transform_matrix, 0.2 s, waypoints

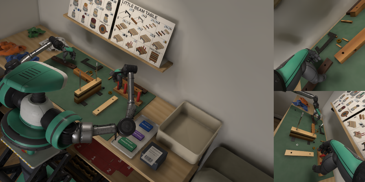R 539 -145 1091, 0 0 -100, 45 89 0, 52, tips 15 13 124, 21 80 125, 4 80 125, -13 81 122, -27 83 110. L 645 411 913, 0 -1 -100, -98 18 0, 53, tips 15 -13 125, 21 -81 126, 4 -81 125, -13 -82 122, -28 -84 109. Base. Camera -521 -910 2232, 64 37 -67, 60 -79 14
right matrix: -0.892 0.452 0.000 0.539 0.452 0.892 0.000 -0.145 0.000 0.000 -1.000 1.091; gripper: 0.052; thumb: 0.015 0.013 0.124; index: 0.021 0.080 0.125; middle: 0.004 0.080 0.125; ring: -0.013 0.081 0.122; little: -0.027 0.083 0.110
left matrix: -0.181 -0.983 0.000 0.645 -0.983 0.181 -0.007 0.411 0.007 -0.001 -1.000 0.913; gripper: 0.053; thumb: 0.015 -0.013 0.125; index: 0.021 -0.081 0.126; middle: 0.004 -0.081 0.125; ring: -0.013 -0.082 0.122; little: -0.028 -0.084 0.109
base: 0.000 0.000 0.000

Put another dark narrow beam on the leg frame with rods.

right matrix: -0.892 0.452 -0.001 0.539 0.452 0.892 0.000 -0.145 0.001 0.000 -1.000 1.091; gripper: 0.053; index: 0.021 0.081 0.125; ring: -0.013 0.080 0.122; little: -0.027 0.083 0.109
left matrix: 0.053 -0.999 0.003 0.658 -0.999 -0.053 0.001 0.456 -0.001 -0.003 -1.000 0.891; thumb: 0.016 -0.013 0.125; ring: -0.012 -0.081 0.122; little: -0.028 -0.083 0.109
